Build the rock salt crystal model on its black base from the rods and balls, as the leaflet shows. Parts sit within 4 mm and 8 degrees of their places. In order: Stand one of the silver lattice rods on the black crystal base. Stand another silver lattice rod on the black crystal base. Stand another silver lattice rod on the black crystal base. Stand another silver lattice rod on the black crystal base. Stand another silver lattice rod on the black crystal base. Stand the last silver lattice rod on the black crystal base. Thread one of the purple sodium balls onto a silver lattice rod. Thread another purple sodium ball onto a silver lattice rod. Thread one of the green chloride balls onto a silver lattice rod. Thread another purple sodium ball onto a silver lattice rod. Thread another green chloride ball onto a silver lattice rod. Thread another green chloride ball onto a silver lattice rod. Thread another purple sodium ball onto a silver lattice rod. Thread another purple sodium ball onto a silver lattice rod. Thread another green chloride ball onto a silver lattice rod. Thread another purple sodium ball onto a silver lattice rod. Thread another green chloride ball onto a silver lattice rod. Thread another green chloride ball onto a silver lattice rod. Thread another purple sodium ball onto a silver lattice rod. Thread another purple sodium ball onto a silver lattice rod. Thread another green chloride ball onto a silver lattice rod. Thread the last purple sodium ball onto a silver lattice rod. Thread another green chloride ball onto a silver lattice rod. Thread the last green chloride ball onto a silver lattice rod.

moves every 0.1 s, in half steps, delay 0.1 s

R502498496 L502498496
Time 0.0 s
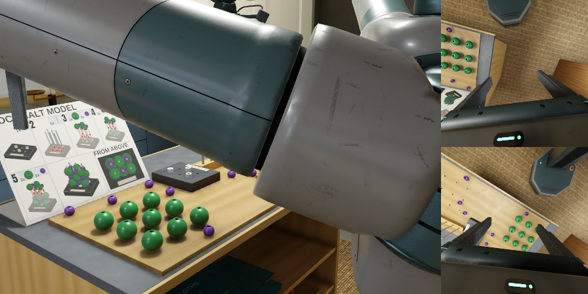C516 R502551512500600500472500404128e585477530 L409544425500600500472500404128e441489346

B500498499
B501492495
B503483491
B504474486
B505466482
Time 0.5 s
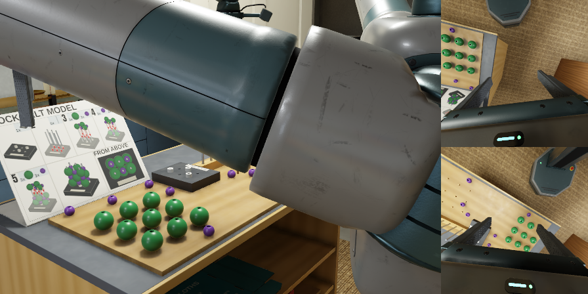C516 R507551519501600500470500405128e590478537 L411544434500600500470500405128e441489356

B506459478
B507453475
B507447471
B507442469
B507439467
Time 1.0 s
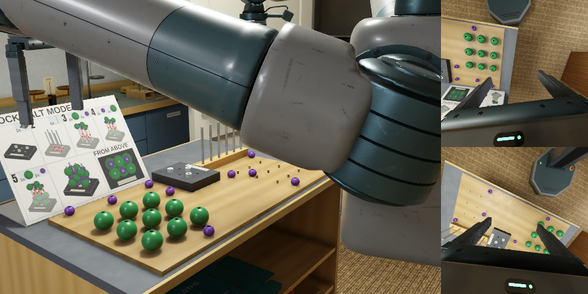C516 R526551551501600500460500408128e611478560 L423544476500600500461500408128e445489395

R504498500 B508437465
B508435464
B508435465
B508436465
B508439466
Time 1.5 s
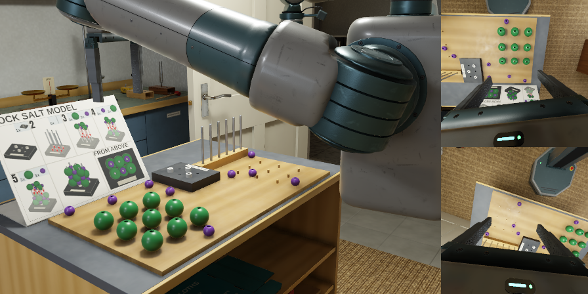C516 R556551590500600500449500414128e641478587 L444544529500600500449500414128e456489445

B508442468
B507446471
B507452474
B506459477
B505466481
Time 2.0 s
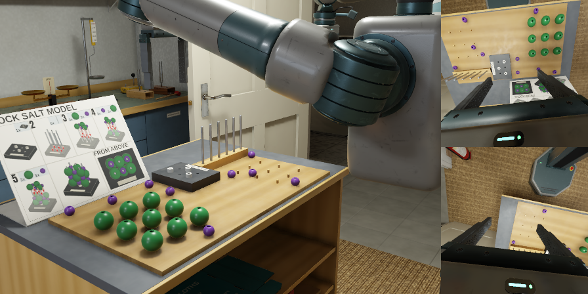C516 R584551618500600499440500420128e668477606 L466544569500600499440499420128e468489484

B504473485
B503481490
B501490495
hold
hold
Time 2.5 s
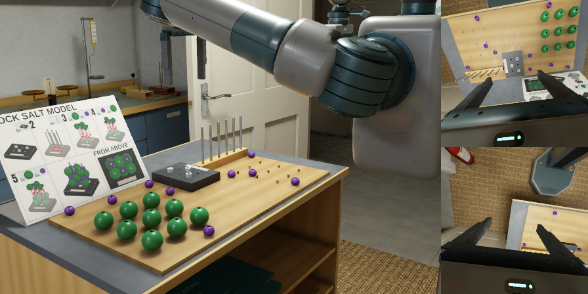C516 R594551626500600499438500422128e677477611 L474544581500600499438500422128e473489495

hold
hold
hold
hold
hold
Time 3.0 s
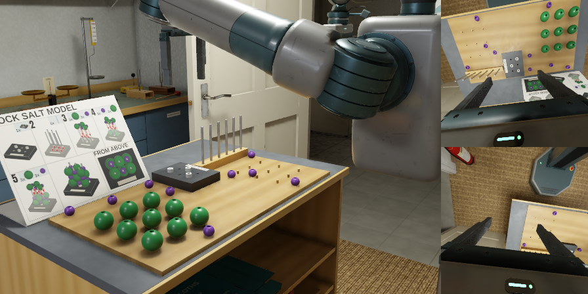C516 R593551626500600500438500422128e677478611 L474544581500600500438500422128e474489496

hold
hold
hold
hold
hold
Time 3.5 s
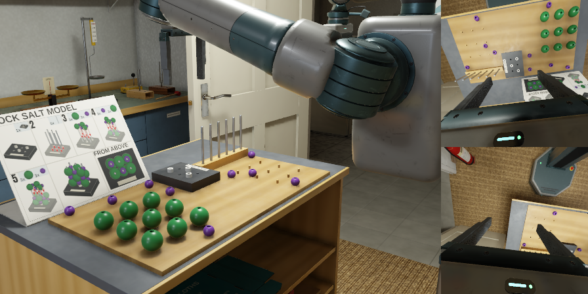C516 R593551626500600500438500422128e677477611 L474544580500600500438500422128e474489496

hold
R498498495499502502500
R495500491498506504500
R492502490497510507500
R488504488493516510500e508510501
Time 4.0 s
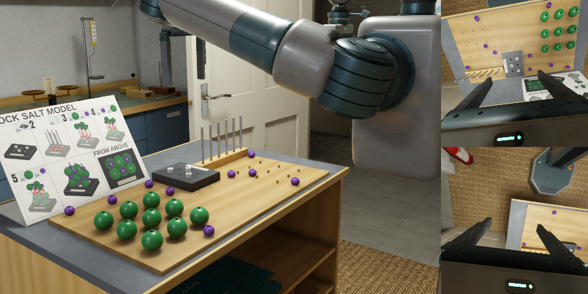C516 R593551625499600499436498424128e677478612 L474544580500600500438500422128e474489496

R485506484491520516500e513514500
R480506482487526518500e518518499
R473506477484532521500e520524500
R469504477480536524500e522530501
R476506485481534522500e526536501 L500498496
